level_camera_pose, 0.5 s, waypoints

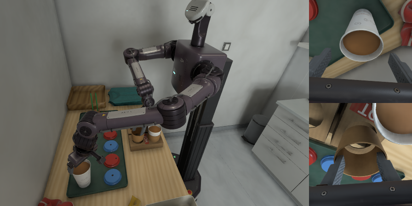R -39 722 762, -23 94 -26, 75 0 -66, 55. L -273 665 478, -29 94 18, -51 1 -86, 100. Base. Camera 838, 5 55 83, 100 -9 0
R490680440477594474575500434055 L432666370471594518449501414100 B500500500

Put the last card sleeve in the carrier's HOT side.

R490680440477594474575500434056 L432667369471594517449500414100
